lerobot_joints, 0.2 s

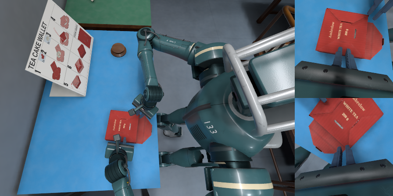R joints 77 33 -85 132 -114 91 47, 333 -58 62, 22 11 -97, 77 -63 10, 11. L joints 78 49 -91 112 -82 51 -42, 414 64 49, 1 -60 -80, -99 11 -10, 11. Torso joints 324. Base. Camera 346 161 798, -6 -39 -92, -100 -1 7
{"right_j1.pos": 76.6, "right_j2.pos": 32.7, "right_j3.pos": -85.5, "right_j4.pos": 132.5, "right_j5.pos": -113.7, "right_j6.pos": 90.9, "right_j7.pos": 46.5, "right_grip.pos": 10, "left_j1.pos": 77.5, "left_j2.pos": 48.8, "left_j3.pos": -90.9, "left_j4.pos": 112.0, "left_j5.pos": -82.1, "left_j6.pos": 50.7, "left_j7.pos": -42.4, "left_grip.pos": 10, "t1.pos": 324.1, "forward.pos": 0.0, "left.pos": 0.0, "turn_left.pos": 0.0}

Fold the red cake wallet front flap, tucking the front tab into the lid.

{"right_j1.pos": 75.4, "right_j2.pos": 29.7, "right_j3.pos": -84.6, "right_j4.pos": 132.8, "right_j5.pos": -112.2, "right_j6.pos": 94.6, "right_j7.pos": 58.8, "right_grip.pos": 10, "left_j1.pos": 77.1, "left_j2.pos": 48.4, "left_j3.pos": -91.6, "left_j4.pos": 111.6, "left_j5.pos": -83.3, "left_j6.pos": 50.6, "left_j7.pos": -42.1, "left_grip.pos": 10, "t1.pos": 323.5, "forward.pos": 0.0, "left.pos": 0.0, "turn_left.pos": 0.0}
